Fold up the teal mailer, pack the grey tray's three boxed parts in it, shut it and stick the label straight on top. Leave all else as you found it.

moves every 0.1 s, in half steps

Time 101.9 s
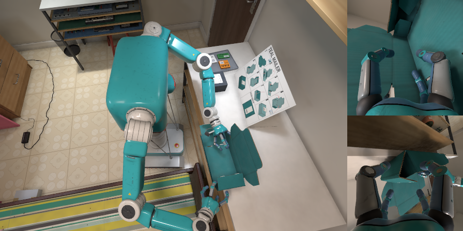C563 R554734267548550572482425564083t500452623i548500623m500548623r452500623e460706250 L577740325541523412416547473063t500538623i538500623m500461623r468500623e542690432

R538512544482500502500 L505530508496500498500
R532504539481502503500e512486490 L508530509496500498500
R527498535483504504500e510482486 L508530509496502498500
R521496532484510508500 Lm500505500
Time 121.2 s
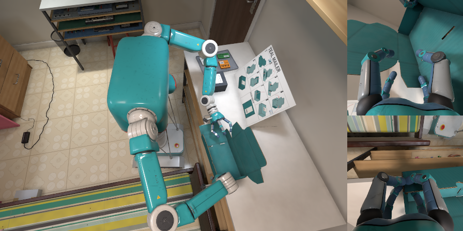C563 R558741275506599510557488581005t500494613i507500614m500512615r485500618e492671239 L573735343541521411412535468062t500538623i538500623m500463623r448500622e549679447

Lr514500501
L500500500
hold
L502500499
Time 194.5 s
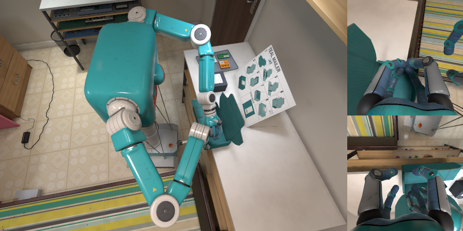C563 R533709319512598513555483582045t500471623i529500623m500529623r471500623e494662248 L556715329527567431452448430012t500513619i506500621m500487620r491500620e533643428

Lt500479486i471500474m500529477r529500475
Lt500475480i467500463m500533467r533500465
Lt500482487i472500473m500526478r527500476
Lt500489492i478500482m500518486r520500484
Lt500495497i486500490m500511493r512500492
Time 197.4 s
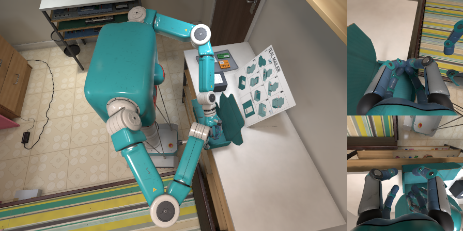C563 R533709319512598513555483582045t500471623i529500623m500529623r471500623e494662248 L556715329527567431452448430012t500513619i505500622m500488620r491500619e533643428

Lt500492496i487500491m500512493r512500493
Lt500480487i472500475m500528479r528500478
Lt500474480i467500462m500534467r533500465
Lt500481486i471500471m500526476r527500474
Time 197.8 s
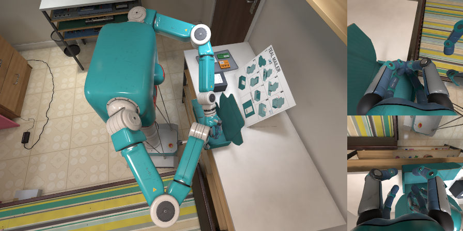C563 R533709319512598513555483582045t500471623i529500623m500529623r471500623e494662248 L556715329527567431452448430001t500507617i503500620m500493618r495500618e533643428

Lt500488492i478500481m500519485r520500483
Lt500494496i485500489m500512492r513500491
Lt500500499i494500496m500503498r504500497
Lt500506503i503500503m500494503r495500503
Lt500505502
hold
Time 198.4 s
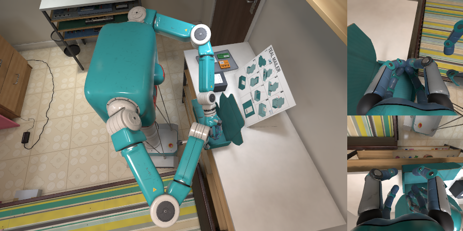C563 R533709319512598513555483582045t500471623i529500623m500529623r471500623e494662248 L556715329527567431452448430011t500513620i506500622m500488620r491500620e533643428

Lt500490494i484500488m500515491r515500490
Lt500478485i469500470m500530476r530500474
Lt500475481i467500462m500533468r533500466
Lt500483487i473500472m500525478r526500476
Lt500490492i479500482m500518486r519500485
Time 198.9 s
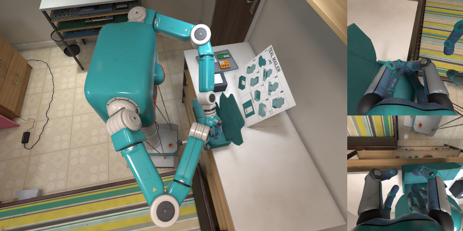C563 R533709319512598513555483582045t500471623i529500623m500529623r471500623e494662248 L556715329527567431452448430001t500507617i503500620m500492618r495500618e533643428

Lt500496496i487500490m500510493r511500492
Lt500502500i496500497m500501499r502500498
Lt500506503i503500502m500494503r495500503
hold
Lr497500502
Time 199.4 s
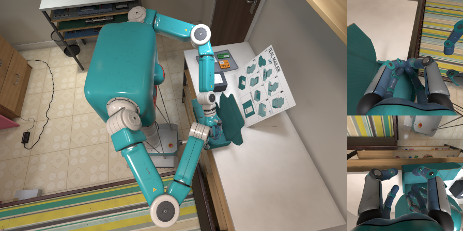C563 R533709319512598513555483582045t500471623i529500623m500529623r471500623e494662248 L556715329527567431452448430012t500513620i505500622m500487620r491500620e533643428

Lt500489494i484500489m500515491r515500490
Lt500477485i470500472m500530476r530500474
Lt500475481i467500463m500533468r533500466
Lt500483487i473500472m500525478r526500476
Lt500489492i479500482m500518486r519500485
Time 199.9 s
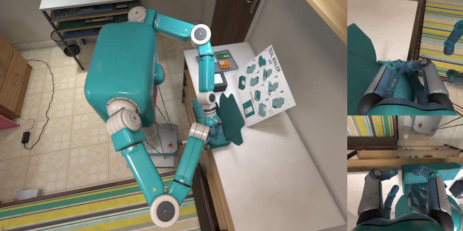C563 R533709319512598513555483582045t500471623i529500623m500529623r471500623e494662248 L556715329527567431452448430001t500507617i503500620m500492618r495500618e533643428

Lt500495496i487500490m500510493r511500492
Lt500501500i496500498m500501499r502500499
Lt500506502i503500502m500494503r495500503
hold
hold
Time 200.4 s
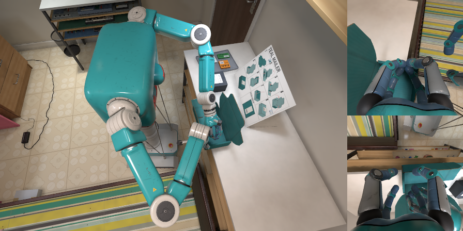C563 R533709319512598513555483582045t500471623i529500623m500529623r471500623e494662248 L556715329527567431452448430011t500512619i505500621m500488620r491500620e533643428

Lt500492496i488500491m500512493r512500492
Lt500479487i473500475m500528479r528500477
Lt500474480i467500463m500534467r534500465
Lt500481486i472500472m500527477r527500474
Lt500488491i478500481m500519485r520500483
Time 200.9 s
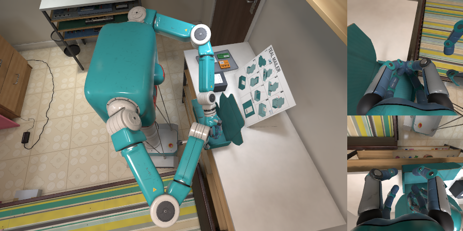C563 R533709319512598513555483582045t500471623i529500623m500529623r471500623e494662248 L556715329527567431452448430001t500507617i503500619m500493617r495500617e533643428

Lt500494495i485500489m500511492r512500491
Lt500500499i494500497m500503498r504500498
Lt500506503i503500503m500494503r495500503
Lt500505502
hold
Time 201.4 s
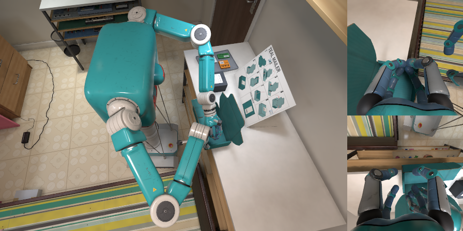C563 R533709319512598513555483582045t500471623i529500623m500529623r471500623e494662248 L556715329527567431452448430011t500512620i505500622m500488620r491500620e533643428

Lt500492495i487500491m500512493r512500492
Lt500479487i472500474m500528479r528500477
Lt500474480i467500461m500534467r534500465
Lt500482487i472500471m500526477r527500475
Lt500488491i478500480m500519485r520500483
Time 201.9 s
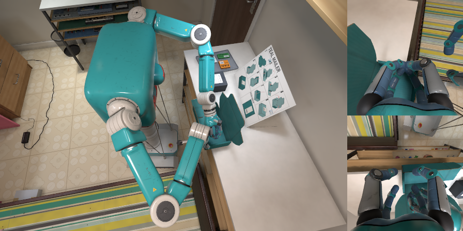C563 R533709319512598513555483582045t500471623i529500623m500529623r471500623e494662248 L556715329527567431452448430001t500507617i503500620m500492618r495500617e533643428

Lt500494496i485500489m500512492r512500491
Lt500500499i494500496m500503498r504500497
Lt500506502i503500502m500494503r495500503
hold
Lt500504502
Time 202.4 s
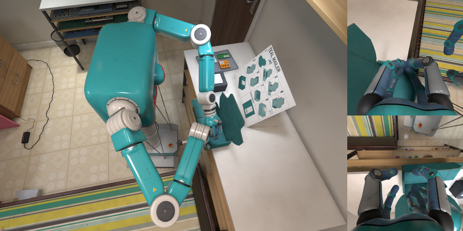C563 R533709319512598513555483582045t500471623i529500623m500529623r471500623e494662248 L556715329527567431452448430011t500512619i505500622m500488620r491500620e533643428

Lt500492497i488500492m500512494r512500493
Lt500480487i473500475m500528479r528500477
Lt500474480i467500463m500534467r534500465
Lt500481486i471500471m500527476r528500474
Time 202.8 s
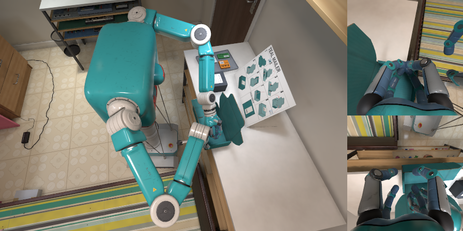C563 R533709319512598513555483582045t500471623i529500623m500529623r471500623e494662248 L556715329527567431452448430001t500507618i503500620m500493618r495500618e533643428

Lt500488491i478500481m500519485r520500483
Lt500494495i485500489m500511492r513500491
Lt500500499i494500496m500503498r504500497
Rt500498500i502500500m500502500r498500500 Lt500505502i501500502m500496502r497500502
Rt500490500i511500500m500510500r490500500 L498498504499498503500t500512505i511500506m500488506r488500506
Rt500482500i519500500m500518500r482500500 L495498508498494508500t500535509i540500511m500463510r460500511
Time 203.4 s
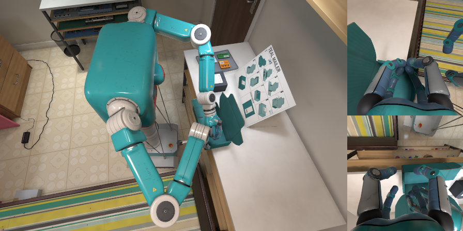C563 R533709319512598513555483582056t500465623i535500623m500534623r466500623e494662248 L556715329527567431453447430020t500517622i510500624m500484622r487500622e533643428

R497498499t500480500i521500500m500521500r479500500 L494496516498484518500t500557504i563500503m500444505r438500505e503488505
Rt500486500 L490496525500476529500t500549499i558500495m500446498r443500497e505484516
L487496535499466539500m500466493r466500492e509494525
L486498545497456550500t500512496i517500495m500486495e512504540
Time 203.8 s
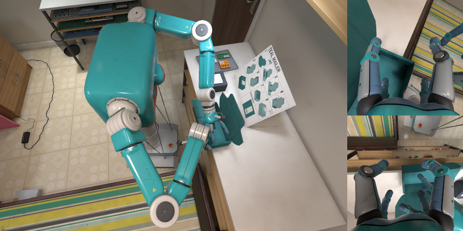C563 R532710318512598513555483582090t500448623i552500623m500551623r449500623e494662247 L554715334525571435477439424126t500570624i568500625m500429625r429500625e534641432

R503498505497500502500 L486496555498444559500i506500498m500496498r496500498e512504552
R508504509493500504500 L481496562499434565500t500502499r497500498e511506557
R515508516493498507500 L480498565500430567500i499500500r498500498e509504554
R522508519489498509500 L484498568501426564500t500499500m500501500r498500498e507508555
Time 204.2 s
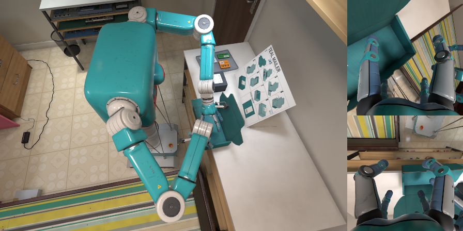C563 R535711321507599508555489583092t500447623i553500623m500553623r447500623e498663251 L550715349517582445549444433126t500575622i574500624m500426623r430500625e537642443

R525510520488500510500 L486498566504424562500t500499501r497500498e505508552
R528512520488500510500 L485498569508422559500r497500498
R530514521491500508500 L487498568510420556500r496500498
R532518524493500504500 L484502568511416553500t500499500i499500500r497500497
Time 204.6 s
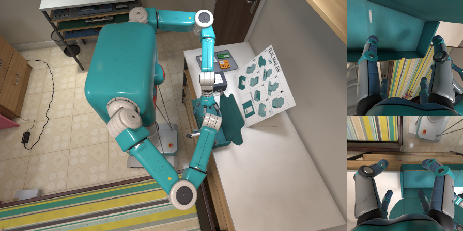C563 R540714324501600501555499583092t500447623i553500623m500553623r447500623e508667259 L547715362510589456592474469126t500574623i573500623m500427623r431500626e537644454

R535520525 L486504566513414549500
R536522526 L487504568515414545500m500501500
R537524528 L488504565516414542500e497494533
R537524528 L489504564518412538500
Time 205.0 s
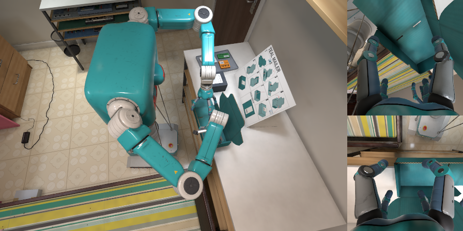C563 R549719330500600500555500583092t500447623i553500623m500553623r447500623e514670267 L544717377503595469595508532126t500573623i572500624m500428623r428500623e537644463

R537528531 L494508564513408535500r499500500
R536532534 L499512565508406531500
R532536534 L506516561505410526500
R528540532 L512516554501420521500e490506543
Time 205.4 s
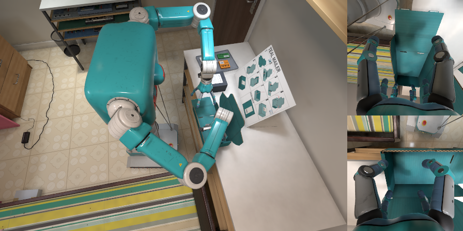C563 R557728338500600500555500583092t500447623i553500623m500553623r447500623e518674276 L545720393499597476543522588126t500573623i572500623m500428623r427500623e535645472

R521548525 L512514544501434516500
R511554517 L513510535502446513500
R504560509 L509508525501462509500
R501560504 L504504514502476506500
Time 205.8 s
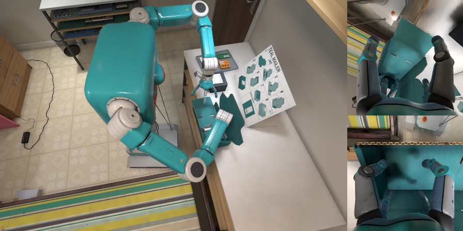C563 R560741341500600500555500583092t500447623i553500623m500553623r447500623e519679282 L547723399499597476507524597126t500573623i572500623m500428623r427500623e533646479

R499542503 L502500506499488503500
R498516501 L499498503500496500500
hold
hold
hold
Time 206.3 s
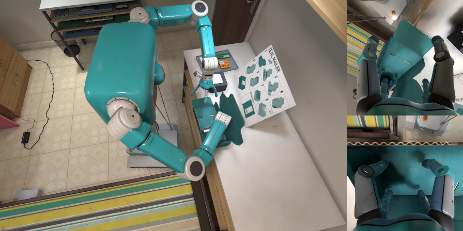C563 R560745341500600500555500583092t500447623i553500623m500553623r447500623e518682283 L547723400499597476504524597126t500573623i572500623m500428623r427500623e533647479

hold
hold
R497496499 L497494499
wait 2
R498496501
hold
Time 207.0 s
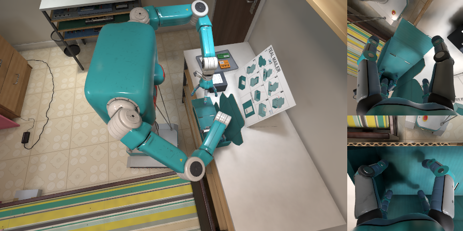C563 R560744341500600500555500583092t500447623i553500623m500553623r447500623e518682283 L547723400499597476504524597126t500573623i572500623m500428623r427500623e533646479

R498500501 L503504501
R499512503 L521526499
R499520503 L533546495
R501522502 L529554493
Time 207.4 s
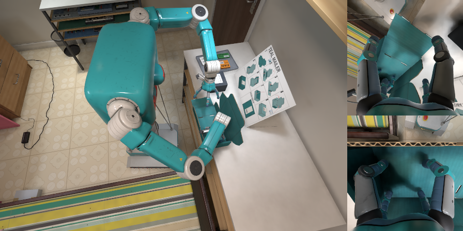C563 R560748342500600500555500583092t500447623i553500623m500553623r447500623e518683284 L552730399499597476504524597126t500573623i572500623m500428623r427500623e533650477

R503518501 L519552492
R500514500 L507552493500502500500
R498516501 L498546489
L481524486500502500500
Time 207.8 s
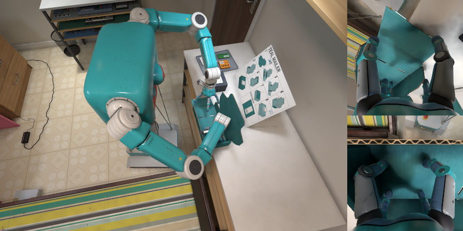C563 R561749342501600500555500583092t500447623i553500622m500552623r447500623e518684285 L553740397498597476505524597126t500573623i572500623m500428623r427500623e533658473

R498516501 L466506481500502500500e502500489
L462498482
Ri500500501r499500501 L467498479500498500500
Rm500501501 L476498475500488500500
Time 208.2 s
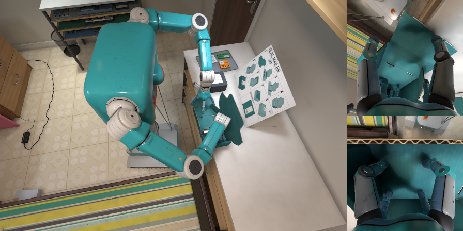C563 R561749342501600500555500583092t500447623i553500622m500552623r447500623e518684285 L546741393499597476504524597126t500573623i572500623m500428623r426500623e533658471

L488498474500480500500
L495498474500474500500
L499498477500474500500r502500501
Ri500500502m500502501 L500498486500484500500
